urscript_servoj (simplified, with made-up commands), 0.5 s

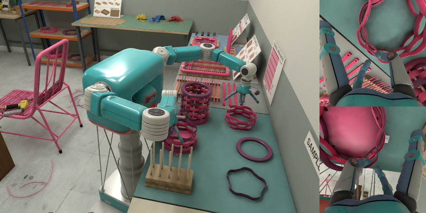R joints 92 34 -84 127 -94 77 42, 281 -52 102, 1 3 -100, -35 -94 -3, 16, tips 0 -15 123, 92 0 112, 0 15 123, -92 0 112. L joints 69 68 -67 76 -89 84 -49, 531 436 99, 1 0 -100, 33 -94 0, 18, tips 0 16 123, 96 0 109, 0 -15 123, -96 0 108. Torso joints 416. Base. Camera 679 -919 880, -39 74 -54, 88 47 2
right: servoj([1.6079, 0.5890, -1.4698, 2.2221, -1.6365, 1.3484, 0.7401])
right: rq_move(223)
right: set_thumb([0.000, -0.015, 0.123])
right: set_index([0.092, 0.000, 0.112])
right: set_middle([0.000, 0.015, 0.123])
right: set_ring([-0.092, 0.000, 0.112])
left: servoj([1.1966, 1.1936, -1.1636, 1.3269, -1.5564, 1.4704, -0.8540])
left: rq_move(219)
left: set_thumb([0.000, 0.016, 0.123])
left: set_index([0.096, 0.000, 0.109])
left: set_middle([0.000, -0.015, 0.123])
left: set_ring([-0.096, 0.000, 0.108])
set_torso([0.416])
set_base([0.000, 0.000, 0.0000])

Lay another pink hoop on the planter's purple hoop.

right: servoj([1.6318, 0.6898, -1.4348, 2.0135, -1.5147, 1.3741, 0.6136])
right: rq_move(219)
right: set_thumb([0.000, -0.016, 0.123])
right: set_index([0.097, 0.000, 0.108])
right: set_middle([0.000, 0.016, 0.123])
right: set_ring([-0.097, 0.000, 0.108])
left: servoj([1.1615, 1.1666, -1.1741, 1.3002, -1.5698, 1.4302, -0.8605])
left: rq_move(243)
left: set_thumb([0.000, 0.008, 0.123])
left: set_middle([0.000, -0.010, 0.123])
left: set_ring([-0.096, 0.000, 0.109])
